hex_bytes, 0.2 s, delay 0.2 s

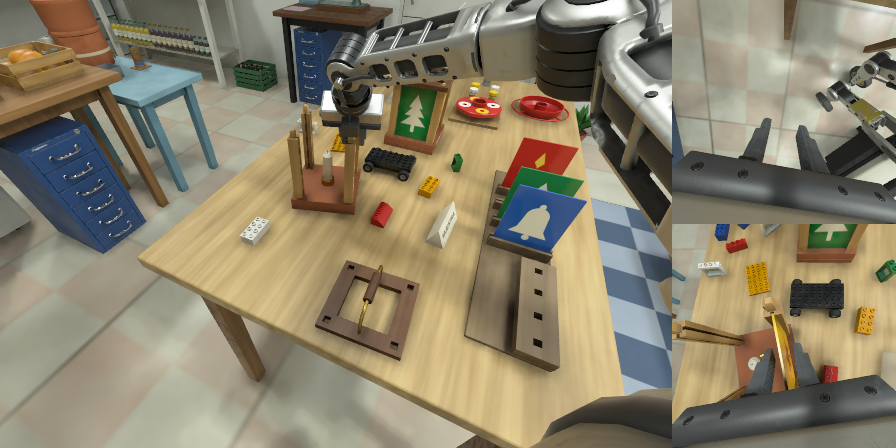R 38 328 591, 8 86 50, 99 0 -15, 26. L -443 260 108, 0 100 1, 86 0 -51, 36. Base. Head -20 45. Camera 1262, 0 71 71, 100 0 0

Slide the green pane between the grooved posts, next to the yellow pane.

7FF8017CA800800800C2A800800800800800800AD0800800800800800
